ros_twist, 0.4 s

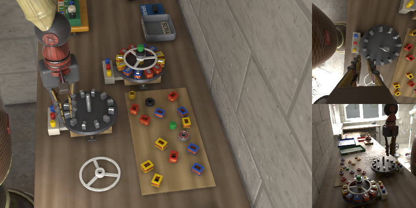R 366 -74 102, 0 0 -100, 100 8 0, 20. Camera 356 -916 984, 21 66 -72, 96 -26 4

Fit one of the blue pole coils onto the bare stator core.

twist: {linear: {x: 0.190, y: -0.127, z: -0.008}, angular: {x: 0.02, y: 0.01, z: -0.58}}
gripper: {position: 0.036}
